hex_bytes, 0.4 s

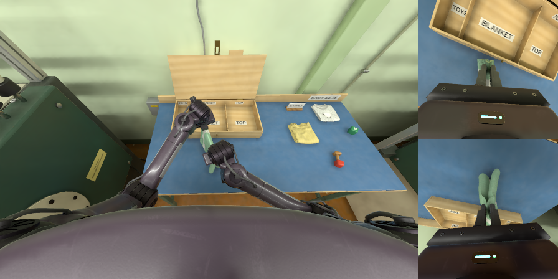R 31 582 278, -2 92 39, -95 10 -31, 9. L -31 581 455, 2 92 39, 94 -15 30, 8. Base. Head 0 57. Camera 786, 0 84 54, 100 0 0

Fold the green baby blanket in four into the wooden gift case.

70B6C974E84E72D533F438C97236FC7788BD515F5E800800800800800
